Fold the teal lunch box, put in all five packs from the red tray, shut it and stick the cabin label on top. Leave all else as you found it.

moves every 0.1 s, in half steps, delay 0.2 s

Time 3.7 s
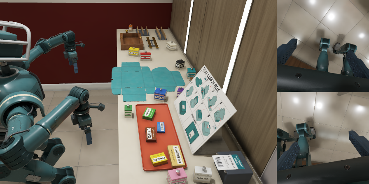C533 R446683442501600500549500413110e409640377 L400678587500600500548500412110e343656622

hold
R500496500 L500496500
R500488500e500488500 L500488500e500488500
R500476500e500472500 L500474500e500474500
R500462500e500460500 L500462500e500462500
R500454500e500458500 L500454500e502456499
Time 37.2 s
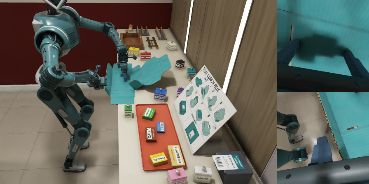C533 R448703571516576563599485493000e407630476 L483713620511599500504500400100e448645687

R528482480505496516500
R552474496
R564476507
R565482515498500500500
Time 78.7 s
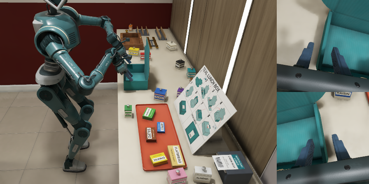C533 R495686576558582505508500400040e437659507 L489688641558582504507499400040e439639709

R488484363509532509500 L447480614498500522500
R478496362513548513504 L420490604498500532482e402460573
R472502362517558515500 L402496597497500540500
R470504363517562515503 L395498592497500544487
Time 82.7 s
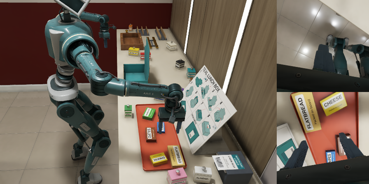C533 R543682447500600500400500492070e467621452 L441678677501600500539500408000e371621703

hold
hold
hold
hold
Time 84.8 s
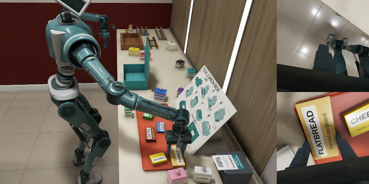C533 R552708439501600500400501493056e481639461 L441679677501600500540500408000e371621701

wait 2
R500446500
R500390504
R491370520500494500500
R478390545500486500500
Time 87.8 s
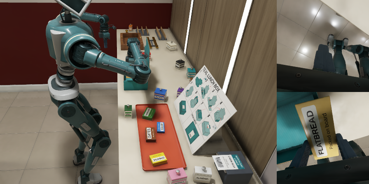C533 R497684586500600499499499400056e510641514 L441679677500600500540500408000e371621701

hold
hold
R500500500
hold
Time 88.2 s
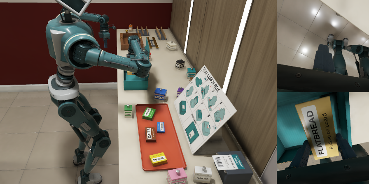C533 R498685596500600500506500400056e510640523 L441679677501600500540500408000e371621701

R498498499
R497498497
hold
hold
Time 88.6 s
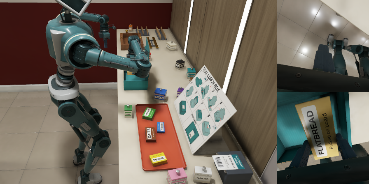C533 R498685596500600500506500400056e510641523 L441679677501600500540500408000e371621701

hold
R500544500
R500586500
R498590499
R498568499
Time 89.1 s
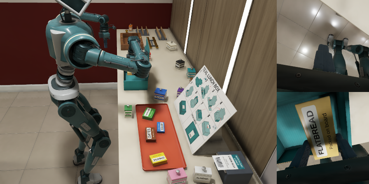C533 R498688596500600500506500400056e510642522 L441679677501600500540500408000e371621701

R500552500
R500540500500500500514
R500522500
hold
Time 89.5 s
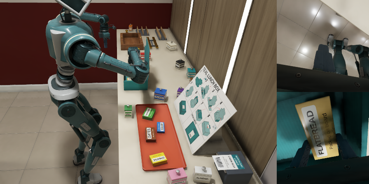C533 R498705596500600500505500400056e507650521 L441679677501600500540500408000e371621701

hold
hold
hold
R500442500e513470501
R500388496e521448496
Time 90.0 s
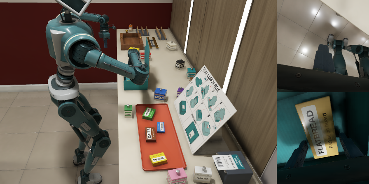C533 R498708596500600500505500400070e506651521 L441679677501600500540500408000e371621701

R500384465500494500500e519446471
R494412428499490502500
R494446393499486502500
R492472372499482502500
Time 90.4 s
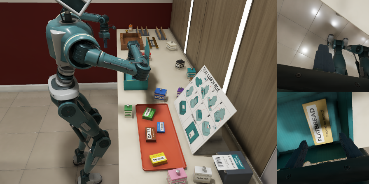C533 R498690593500600500507500400070e509643519 L441679677501600500540500408000e371621701

R496486363499476502500
R505490363499468502503
R524494369497456501500
R544496373499444502500
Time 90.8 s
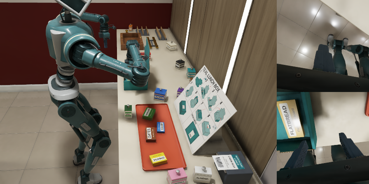C533 R497682567500600501521501402070e505637493 L441679677501600500540500408000e371621701

R554500375498436504500
R558500377499434502504
R560500378499432502500
R558504381499434502500
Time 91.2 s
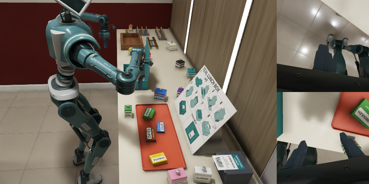C533 R505681540500600501557501418073e489630466 L441679677501600500540500408000e371621701

R555520389500438500500
R547532407500446500500
R527524442498468499500
R508508482498488499500
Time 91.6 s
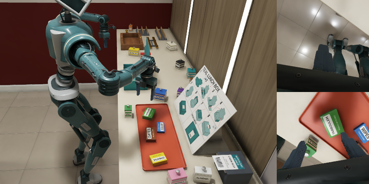C533 R518683514500600501588501453077e473622453 L441679677501600500540500408000e371621701

hold
hold
hold
hold
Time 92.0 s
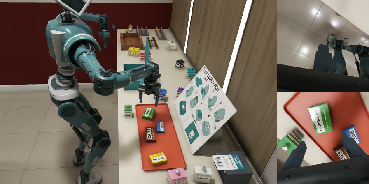C533 R521686506500600500594500467077e471621452 L441679677501600500540500408000e371621701

R507546518
R512590533
R509598530
R505580518
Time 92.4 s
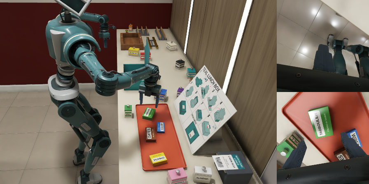C533 R522693509500600500594500467077e473622453 L441679677501600500540500408000e371621701

R501558507501498498500e515512511
R499542502501498498460
R500522500500500500460
R498508499500500500460
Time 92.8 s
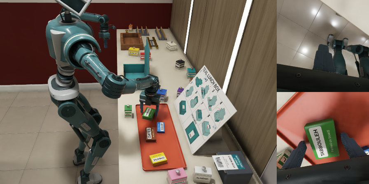C533 R523709513500600500595500468077e479628457 L441678677501600500540500408000e371621701

R500500500500500500460
R500498500500500500460
R500498500500500500490
R500500500500500500490
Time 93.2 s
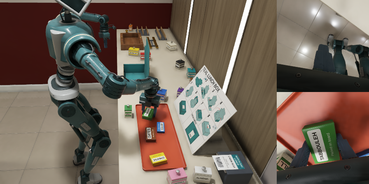C533 R523711513500600500595500468055e479629458 L441679677501600500540500408000e371621701

R500500500500500500490
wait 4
R502442501
R501388503
R493368512500498500500
R482382531500494500500
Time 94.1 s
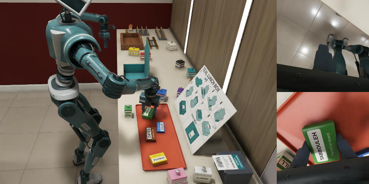C533 R523706513500600500595500468055e479628457 L441679677500600500540500408000e371621701

R463422565500488500500
R443464597499480502500
R432490612499476502500e563526551
R431498614500476500500e570528565
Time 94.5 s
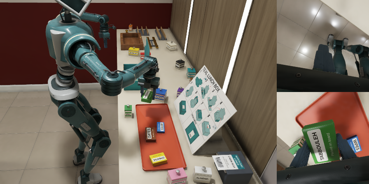C533 R520684518501600500596499471055e478624457 L441679677501600500540500408000e371621701

R434500613500478500500e574530580
R435500614502478501500e574530600
R449502622502480501500e574528617
R469506628502484501500
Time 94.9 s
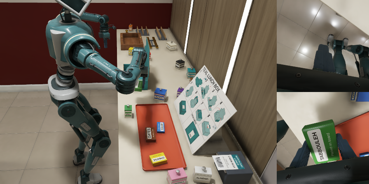C533 R504681545500600499599500489055e493631471 L441679677500600500540500408000e371621701

R491510631500490500500
R506514633500492500500
R513514630503494499500
R513512621503494499500
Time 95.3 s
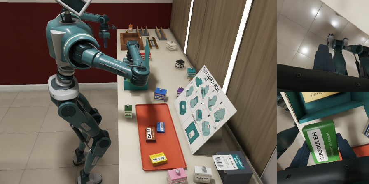C533 R497683572500600499600500501055e508637499 L441679677501600500540500408000e371621701

R509506576
R504502526
hold
hold
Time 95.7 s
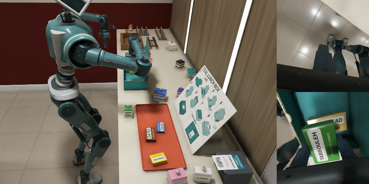C533 R499685596500600499600500506055e510639523 L441679677501600500540500408000e371621701

hold
hold
R506536502
R507572505
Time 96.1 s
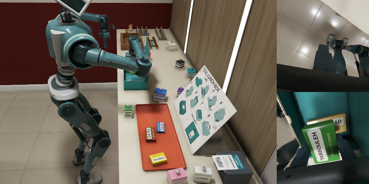C533 R499685596500600500600500506055e510639522 L441679677501600500540500408000e371621701

R505576504
R502560501
R500544500
R500534500500500500514
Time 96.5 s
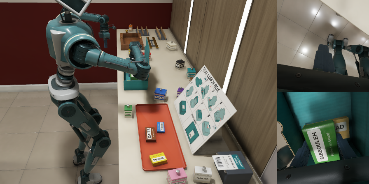C533 R500697597500600500600500505055e509645522 L441679677501600500540500408000e371621701

R500518500500500500513
hold
hold
hold
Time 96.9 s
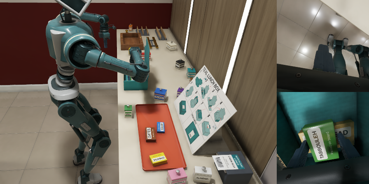C533 R500704597500600500600500505068e508648522 L441679677501600500540500408000e371621701

hold
R500444500e511468500
R500392491
R497396453
R490432408
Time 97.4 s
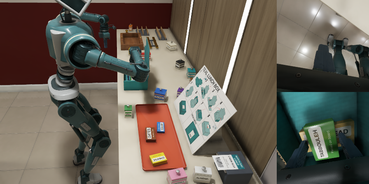C533 R500700597500600500600500506068e508646522 L441679677501600500540500408000e371621701

R484462380
R485478369
R488488366
R496492363
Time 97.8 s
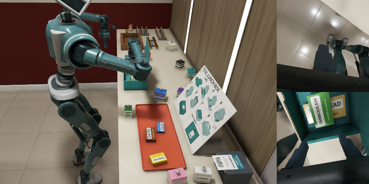C533 R498683580500600500600500506068e509638506 L441679677501600500540500408000e371621701

R512494366499502502500
R527498368
R532500370
R535500369
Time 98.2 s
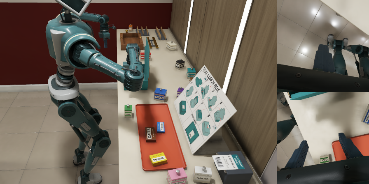C533 R498681551500600501600500505068e497633476 L441679677501600500540500408000e371621701

R536500372499500502500
R538500373
R538500373
R537500370e422468468
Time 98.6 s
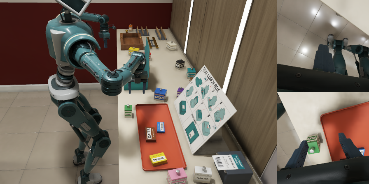C533 R506681523500600501600500505068e475622454 L441679677501600500540500408000e371621701

R537500370
R537500374500502500503
R535500374
R535502374
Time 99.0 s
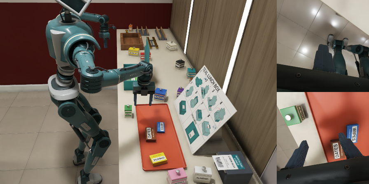C533 R514681495500600500600500505068e457615447 L441679677501600500540500408000e371621701

R533518384
R529532403
R518526443
hold
